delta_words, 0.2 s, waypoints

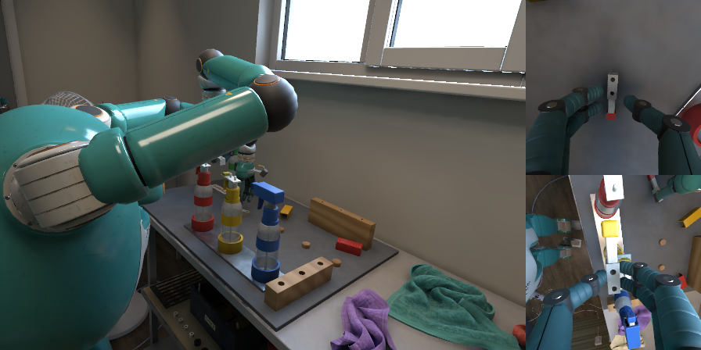R -102 220 819, 10 99 7, 81 -12 58, 11, tips 0 -15 145, 12 13 146, -12 13 146. L -34 435 1047, 1 100 3, -44 3 -90, 25, tips 0 22 145, 12 -21 147, -12 -21 147. Base. Camera 510, 2 31 95, 100 -8 0

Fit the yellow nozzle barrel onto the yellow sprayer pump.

R right 31 down 4 near 32 ccw 1 close 11t500515493i500489496m500490496 L tipaway 0 open 1t500500500i500500499m500499500 B500500500
